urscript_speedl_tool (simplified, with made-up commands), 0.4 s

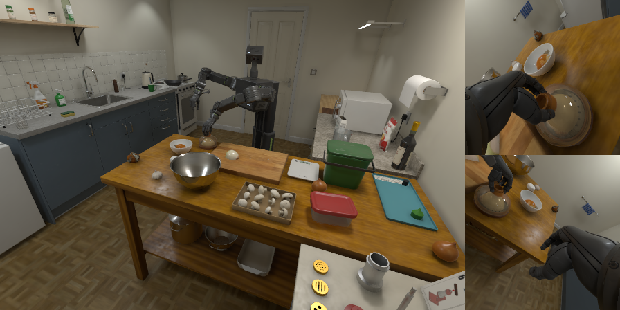R -274 499 1748, 0 100 -1, -45 -1 -89, 26, tips 13 13 105, 12 65 105, 5 36 62, -9 34 55, -18 32 50. L -157 596 1484, -1 100 -1, 71 1 70, 33, tips 13 -17 104, 18 -62 105, 3 -63 105, -11 -56 102, -24 -57 91. Base. Camera 693, 2 46 89, 100 -3 0

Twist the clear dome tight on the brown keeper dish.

right: speedl(in_tool([0.001, 0.000, 0.000, 0.00, 0.00, 0.00]), a=5)
right: rq_move(175)
right: set_thumb([0.000, 0.000, 0.000])
right: set_index([0.000, 0.000, 0.000])
right: set_middle([0.000, 0.000, 0.000])
right: set_ring([0.000, 0.000, 0.000])
right: set_little([0.000, 0.000, 0.000])
left: speedl(in_tool([-0.001, 0.008, 0.005, -0.02, 0.02, 1.43]), a=5)
left: rq_move(197)
left: set_thumb([-0.003, -0.001, 0.000])
left: set_index([0.000, 0.000, 0.000])
left: set_middle([0.000, 0.000, 0.000])
left: set_ring([-0.001, 0.001, -0.001])
left: set_little([0.000, 0.000, 0.000])
set_base([0.000, 0.000, 0.000])
